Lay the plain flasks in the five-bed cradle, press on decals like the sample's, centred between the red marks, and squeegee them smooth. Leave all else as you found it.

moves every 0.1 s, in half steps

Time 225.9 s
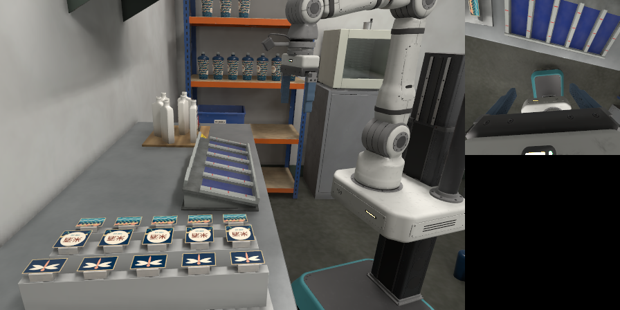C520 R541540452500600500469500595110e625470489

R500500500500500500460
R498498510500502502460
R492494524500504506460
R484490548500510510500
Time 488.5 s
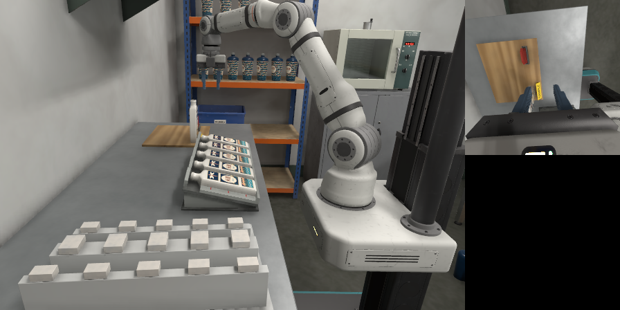C520 R480545562500600500600500501044e543485495

hold
hold
hold
hold
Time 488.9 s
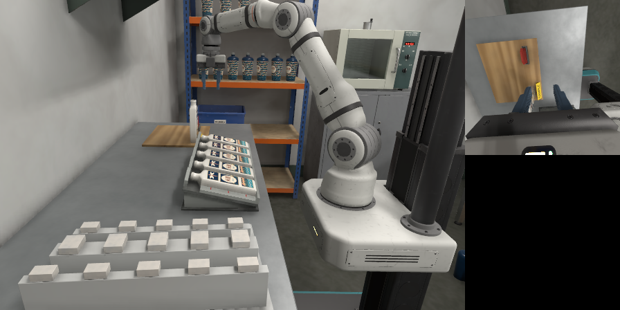C520 R480545562500600500600500501044e543485495

done
